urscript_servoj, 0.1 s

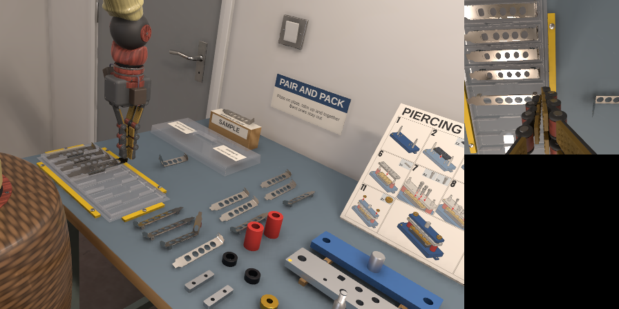R joints -18 0 42 110 -1 27 108, 423 128 61, 0 -1 -100, 100 1 0, 0. Torso joints 243. Base. Camera -69 -593 485, 70 57 -42, 68 -72 16
servoj([-0.3167, 0.0067, 0.7258, 1.9270, -0.0191, 0.4799, 1.8914])
rq_move(254)
set_torso([0.243])
set_base([0.000, 0.000, 0.0000])

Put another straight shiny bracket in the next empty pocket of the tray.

servoj([-0.3198, 0.0091, 0.7298, 1.9299, -0.0066, 0.4724, 1.8834])
rq_move(255)
set_base([0.000, 0.000, 0.0002])
